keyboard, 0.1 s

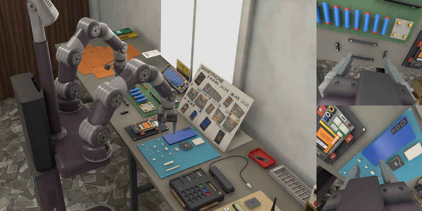R 48 1290 1612, -1 100 0, 100 1 -5, 60. L -200 1220 1951, 0 100 0, 46 0 -89, 94. Base. Camera 1354, 0 58 82, 100 0 0

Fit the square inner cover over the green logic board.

R> d20 s9 q7
